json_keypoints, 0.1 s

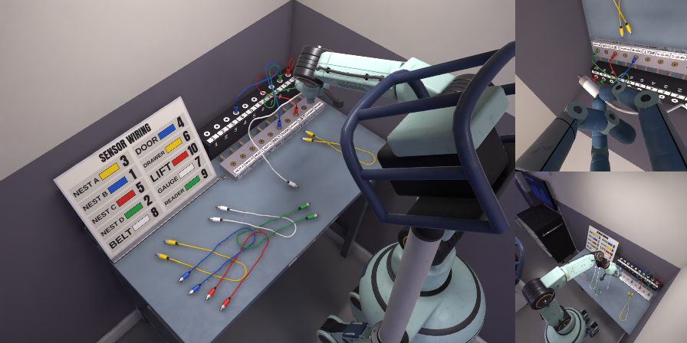R 456 -123 356, 30 -51 -80, 59 76 -27, 14, tips 0 28 103, 8 2 143, -8 2 142. Base. Camera -89 673 1240, 41 -43 -80, -72 -70 0
{"arm": {"points": [420.4, -61.0, 452.5, 446.6, -135.4, 360.5, 466.2, -109.7, 351.5], "thumb": [0.0, 28.2, 102.7], "index": [7.8, 1.7, 142.8], "middle": [-8.0, 1.9, 142.3]}, "base": [0.0, 0.0, 0.000]}

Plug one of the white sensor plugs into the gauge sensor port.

{"arm": {"points": [438.5, -107.4, 415.5, 471.5, -167.1, 315.3, 494.5, -142.3, 313.8], "thumb": [0.0, 28.1, 102.8], "index": [-8.4, -1.0, 133.3], "middle": [7.1, 0.1, 133.8]}}
